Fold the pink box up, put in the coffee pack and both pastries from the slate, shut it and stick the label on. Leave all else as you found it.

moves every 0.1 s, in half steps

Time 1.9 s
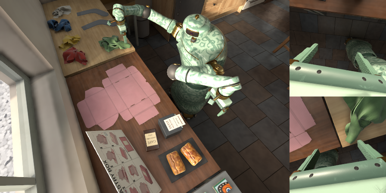C559 R452696508500600500464500593110e499669555 L593693347500600500465500594110e539663388

R502498500 L502500500
hold
B502500502
B505500504
R500500500 B508500505
B510500506
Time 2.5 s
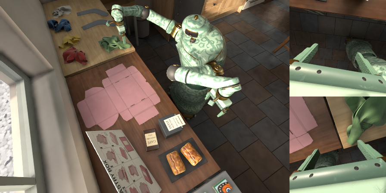C559 R450696505500600500464500593110e497669553 L593693345500600500464500593110e538663387

L500498502 B511499508
B513499510
B515500511
B517500512
B518499512
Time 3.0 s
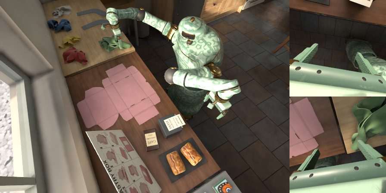C559 R441696495500600500460500592110e487669546 L590693342500600500460500592110e534663381

B519499513
B519500513
B519500514
B519500514
B518499513
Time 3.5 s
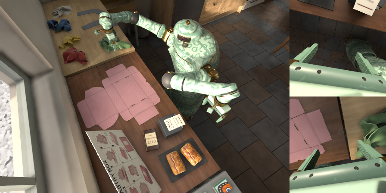C559 R431696483500600500455500589110e475669535 L588693337500600500456500590110e530663374

B518499512
B517499512
B515500511
B513500509
B511500508
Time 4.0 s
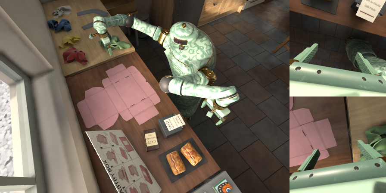C559 R424696473500600501452500588110e465669526 L586693333500600500452500588110e527663367

B510500507
B508500505
B505500503
hold
hold
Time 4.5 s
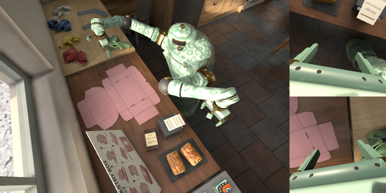C559 R421696469500600501451500587110e461669523 L585693331500600500451500587110e525663364

hold
hold
hold
R502492502 L502494502
R504482502e506484499 L504484502e504488504
R504470502e510470499 L504474502e509478507
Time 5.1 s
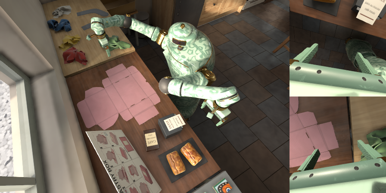C559 R421694469500600501451500587110e461668523 L585692331500600500451500587110e526662365

R504458502498500502500e512460497 L506464501498500502500e511468511
R502452502e513454495 L504456502e514462515
R502446502e515446492 L502446502e516454516
R502444502e517442490 L502444502e516452518
R502450502e515448492 L502452502e514458517
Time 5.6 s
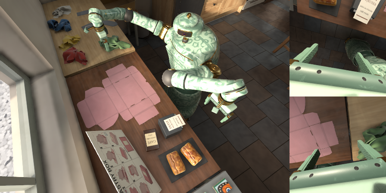C559 R422680470500600500451500587110e465654521 L586678332499600499451501587110e529651369

R502452500e515450490 L500454502e514460517
R500454500e515450492 L500454500e514458515
R502452502e515450490 L502454502e515460512
R502458502e513454493 L502458500e513462513
R500454500e515450490 L500454500e514458515
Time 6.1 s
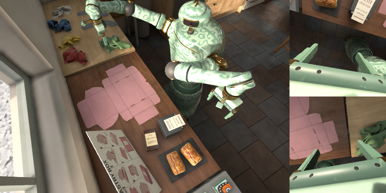C559 R422668470500600500451500587110e469641518 L586667332499600499451501587110e533640372

R500452500e515446488 L500452500e514456515
R502452500e515448488 L502452502e513458513
R500452500e515448486 L502452500e513456513
R498454500e515450486 L500454500e513456513
R500454500e515450486 L500454500e511458513
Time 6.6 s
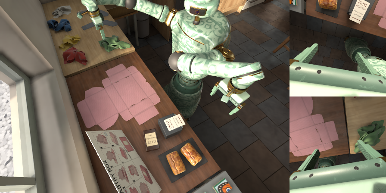C559 R422656470500600500451500587110e473627515 L586654332499600499451501587110e536629376

R500456500e515452486 L500456500e511460511
R500456500e515452486 L500458500e511460509
R500456500e512452483 L500456500e511458509
R500458500e512456483 L500458500500500500500e511462509
R500466500e510462485 L500464500e507468507
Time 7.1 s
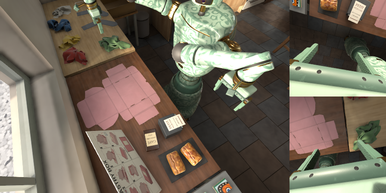C559 R422645469500600500451500587110e477615510 L586643331499600499451501587110e539619379

R498472500e509466487 L498470500e507472505
R498478498500500500500e509470487 L498476500e505478506
R500488500e503480492 L500488500502500498500e502486504
Le502494502
L500500500500500500500
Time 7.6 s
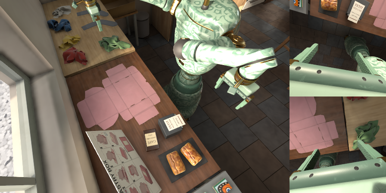C559 R421642469500600500451500587110e478609508 L585639331500600500451500587110e540614380

hold
hold
R502496500
R502498500500498500500
R500504496500494500500
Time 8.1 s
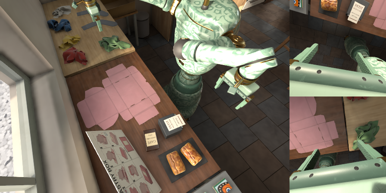C559 R421642469500600500450500587110e478609508 L585639331500600499451501587110e540614380

R499514488496484500500
R496526478492472501500
R495538468488460501500e492516497
R493548454482450502500e491522495
R494556442476442505500e492526497 Le500500498
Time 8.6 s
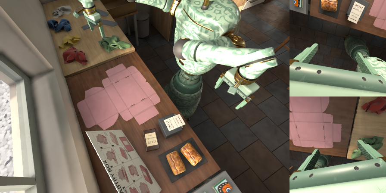C559 R420652460501599490424508565110e477613507 L585639331500600499451500587110e540614380

R496562430471436507500e490532499
R501564417463434510500e490536501
R504566407455436513500e490542503
R505564401448440518500e489544505
R507558397442446522500e489546505
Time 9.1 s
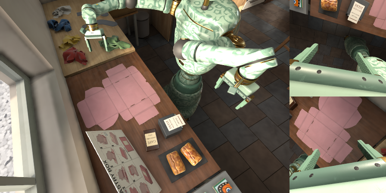C559 R420669437506589456401511509110e475623506 L585639331500600499451500587110e540614380

R507548395438456525500e492546505
R502540403439468527500e495550507
R493536414439482531500e495554513
R482534430443496530500e497554512
R472532447451508530500e499550510
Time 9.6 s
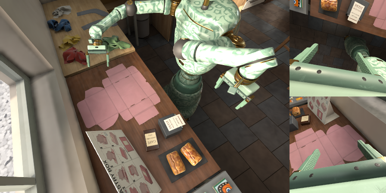C559 R419680415499557418402484490110e473635507 L585639331500600499451500587110e540614380

R464538466461518528500e501548510
R458544482473526525500e503546512
R458550501482532522500e501540512
R461556512490532519500e503536512
R464558522498530514500e505532510
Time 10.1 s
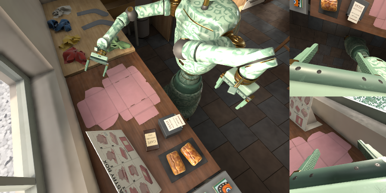C559 R409693412469539413408464516110e474646509 L585639331500600499451500587110e540614380

R471556525503528510500e505528508
R477550527505524508500e503522508
R484540524507518505500
R492528517506512503500
R497512508
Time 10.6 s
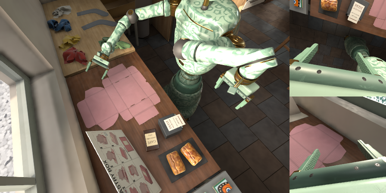C559 R404704418454541421414459529110e474652510 L585639331500600499451500587110e540614380

R500502502500502500500
R500498500
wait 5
R502496502
hold
hold
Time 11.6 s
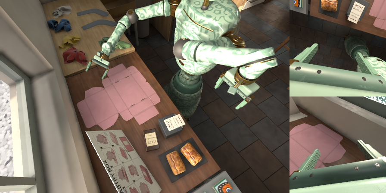C559 R404703418453541421414459530110e475652511 L585639331500600499451500587110e540614380

hold
R500500498
R496496496500502502500
R485488496501508508500
R474482497502514514500
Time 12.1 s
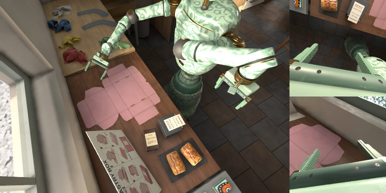C559 R402703418451540423416457532110e475652510 L585639331500600499451500587110e540614380

R466482498504520518500
R460484502510526517500e504514479
R463494508517532512500e505518475
R472514517529532505500e507520471
R486534522538528496500e509524469
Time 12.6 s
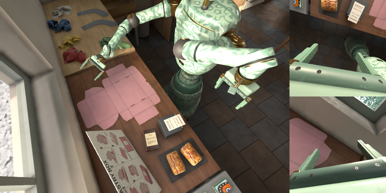C559 R393702419429544445431441542110e476656504 L585639331500600499451501587110e540614380

R509554523544522483500e511526469
R540574520551510470500e512526466
R570582514554494458500e512524466
R597582505551476448500e514524466
R620574495544460443500e515524468
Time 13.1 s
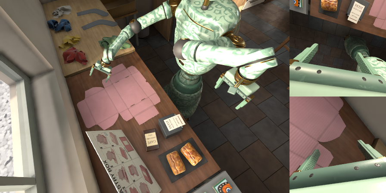C559 R408721423451582471413453513110e479662496 L585639331500600499451501587110e540614380

R633558485532448442500e515522470
R637540479522440445500e515520472
R627524480511438453500e513518474
R611510482502442460500e510516479
R589500484496450466500e510510483
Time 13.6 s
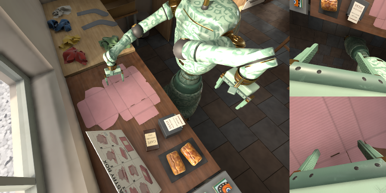C559 R439729419504596471408493461110e482667491 L585639331500600499451500587110e540614380

R567496489495462474500e506508485
R542494493496476484500e505504491
R520496498
hold
hold
hold
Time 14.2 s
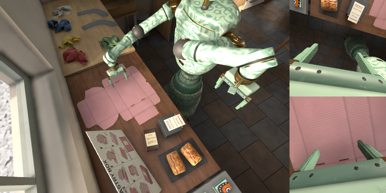C559 R447728417518594471414500448110e483669489 L585639331500600499451500587110e540614380

hold
L506500497500502498500
L513502491497506494500
L524506481495512489500
L535508472492516481500
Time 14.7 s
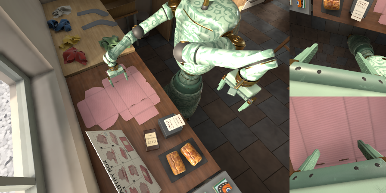C559 R447728417518594471414500448110e483669489 L588640329504600498455504589110e540617378

L548508465489522473500
L560506457488528467500e505572455
L567500452487534459500e513580450
L575490448490540447500e519592450
L578476443493546434500e529604449
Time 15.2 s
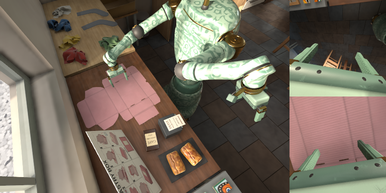C559 R447728417518594471414500448110e483668489 L605640316539590481491524597110e543634367

L576462439496548424500e541612447
L568444438501552415500e553616452
L553426436509554402500e567620454
L527410435516554392500e582620461
L493402434521552381500e597618465
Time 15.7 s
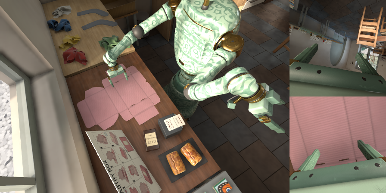C559 R447728417518594471414500448110e483668489 L618622300581538456549496587110e558663354

L453404435526548372500e608610474
L410418435531544364500e620602479
L372444437533540362500e629586486
L341480445535536357500e634570491
L320522453533532358500e634554495
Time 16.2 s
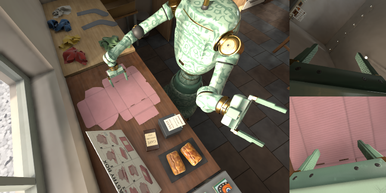C559 R447728417518594471414500448110e483668489 L587608284557461427519420557110e587686349

L311568466529530360500e633538498
L315612480525528364500e629522500
L332648494522528371500e619508501
L360672507519528381500e609496502
L390686520516526392500e597488502
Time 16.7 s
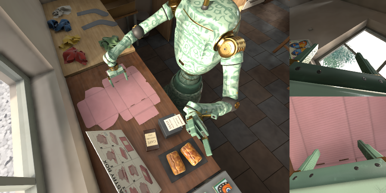C559 R447728417518594471414500448110e483668489 L544643281482455413438437546110e618692350

L421686529514526406500e583482501
L447676534511524418500e570480500
L470652535511522432500e558480498
L488624534508518447500e544480497
L495594529508514461500e532484499
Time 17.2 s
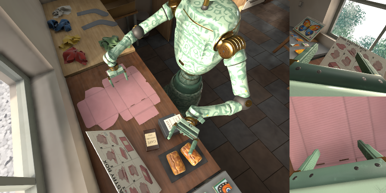C559 R447728417518594471414500448110e483669489 L534683289446486417420480556110e634688350

L500558518505510475500
L501526508
L500506502
L500500502500500500500
hold
hold
